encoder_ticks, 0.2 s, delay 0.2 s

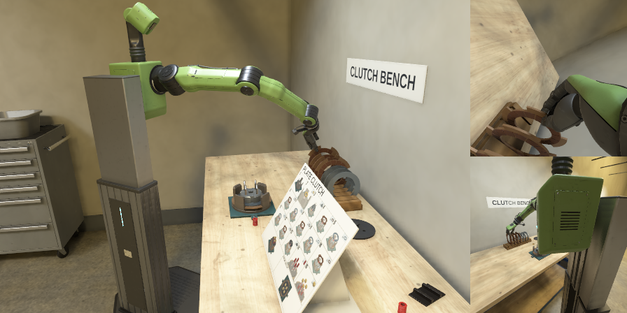R joints -46 94 57 39 50, 399 -677 177, 27 -33 -90, 79 61 1, 0, tips 15 40 124, 24 54 125, 7 53 126, -10 42 57. Torso joints 831. Base. Camera -1039 -1125 646, 81 49 -32, 51 -86 -5
1529,3117,2698,2489,2617,0,15,40,124,24,54,125,7,53,126,-10,42,57,831,0,0,2048

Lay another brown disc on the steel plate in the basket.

1516,3191,2587,2655,2702,0,17,63,115,21,44,121,5,42,119,-10,43,56,831,0,0,2048
